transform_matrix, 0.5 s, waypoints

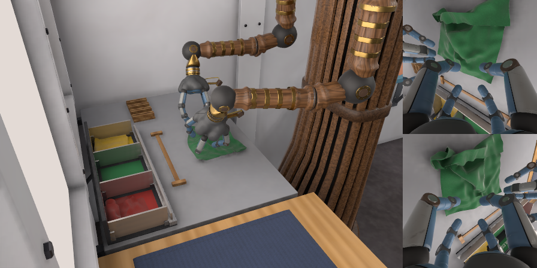R 467 -182 72, 16 51 -84, 85 37 38, 68, tips 0 -43 179, 44 0 179, 0 44 179, -44 0 179. L 489 -20 72, 4 -53 -85, -75 55 -37, 68, tips 0 44 179, 43 0 179, 0 -44 179, -44 0 179. Base. Camera 867 998 794, -29 -79 -54, -94 35 -2
right matrix: -0.509 0.846 0.156 0.467 0.773 0.370 0.515 -0.182 0.378 0.383 -0.843 0.072; gripper: 0.068; thumb: 0.000 -0.043 0.179; index: 0.044 0.000 0.179; middle: 0.000 0.044 0.179; ring: -0.044 0.000 0.179
left matrix: -0.661 -0.750 0.036 0.489 -0.649 0.547 -0.529 -0.020 0.377 -0.373 -0.848 0.072; gripper: 0.068; thumb: 0.000 0.044 0.179; index: 0.043 0.000 0.179; middle: 0.000 -0.044 0.179; ring: -0.044 0.000 0.179
base: 0.000 0.000 0.000

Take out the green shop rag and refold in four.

right matrix: -0.510 0.846 0.156 0.460 0.773 0.371 0.514 -0.180 0.377 0.383 -0.843 0.037; ring: -0.043 0.000 0.179
left matrix: -0.661 -0.750 0.036 0.489 -0.649 0.547 -0.529 -0.020 0.377 -0.373 -0.848 0.037
